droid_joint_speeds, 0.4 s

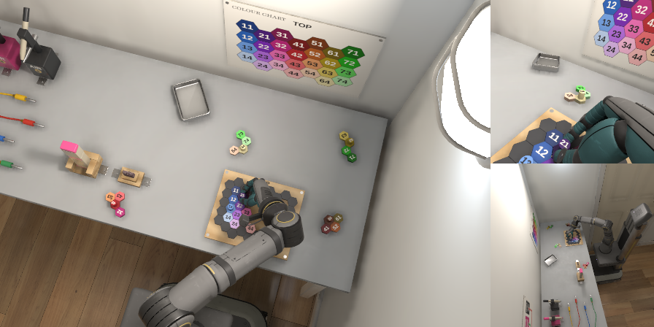R joints -39 12 -75 105 61 74 -51, 455 -53 833, -9 53 -85, 99 14 -2, 3, tips 13 27 105, 13 49 106, 6 37 56. Torso joints 274. Base. Camera 133 -147 2144, 29 8 -95, 26 -96 0

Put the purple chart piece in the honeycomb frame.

[0.05, 0.03, 0.03, 0.01, 0.04, 0.03, -0.03, 1.00, 0.002, -0.008, 0.005, -0.001, 0.011, 0.004, 0.000, 0.000, 0.000, 0.000, 0.000, 0.000, 0.000]
